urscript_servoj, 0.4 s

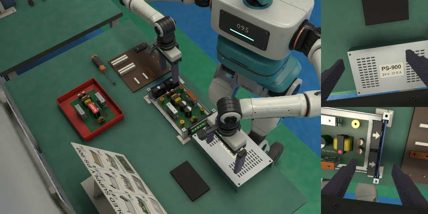R joints 84 60 -77 135 -86 98 -89, 319 -215 102, 1 1 -100, -27 -96 -1, 74. L joints 110 34 -103 83 -73 91 -147, 519 191 169, 0 0 -100, -25 -97 0, 128. Torso joints 305. Base. Camera 1035 475 1267, -40 -43 -81, -65 75 -8
servoj([1.4735, 1.0432, -1.3374, 2.3574, -1.5034, 1.7023, -1.5592]) # right
rq_move(108) # right
servoj([1.9273, 0.5957, -1.7994, 1.4546, -1.2758, 1.5844, -2.5669]) # left
rq_move(1) # left
set_torso([0.305])
set_base([0.000, 0.000, 0.0000])

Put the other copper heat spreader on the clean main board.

servoj([1.3938, 1.4035, -1.3191, 2.3641, -1.5393, 1.6437, -1.9135]) # right
servoj([1.9266, 0.5952, -1.7999, 1.4536, -1.2758, 1.5847, -2.5675]) # left
set_torso([0.304])
